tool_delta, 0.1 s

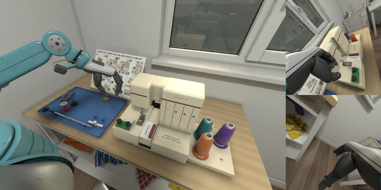R 441 663 -141, 0 100 0, 68 0 74, 96, tips 15 -12 123, 21 106 124, 4 106 125. L -123 276 386, 11 99 -5, -94 9 -33, 24, tips 15 -27 124, 24 -66 125, 6 -66 125. Base. Head 43 37. Camera 1340, 0 60 80, 100 0 0

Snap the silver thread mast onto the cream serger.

R500500500 L466539520500500490499t500501500i500499500m500501500
